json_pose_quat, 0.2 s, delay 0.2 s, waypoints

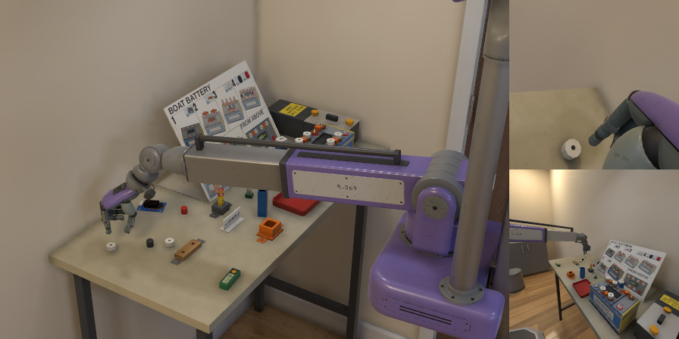R 847 110 59, 0 -1 -100, 87 50 0, 15, tips 15 24 122, 16 71 123, 6 36 87, -8 32 78, -18 32 70. Base. Camera -220 1504 1245, 37 -78 -50, -90 -44 0
{"arm": {"position": [0.847, 0.110, 0.059], "rotation": [0.002, 0.502, 0.865, -0.003], "gripper": 0.015, "thumb": [0.015, 0.024, 0.122], "index": [0.016, 0.071, 0.123], "middle": [0.006, 0.036, 0.087], "ring": [-0.008, 0.032, 0.078], "little": [-0.018, 0.032, 0.070]}, "base": [0.000, 0.000, 0.000]}

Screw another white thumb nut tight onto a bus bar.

{"arm": {"position": [0.849, 0.113, 0.058], "rotation": [-0.002, 0.502, 0.865, -0.002], "gripper": 0.014, "index": [0.015, 0.071, 0.123], "middle": [0.007, 0.036, 0.086], "ring": [-0.008, 0.031, 0.077]}}
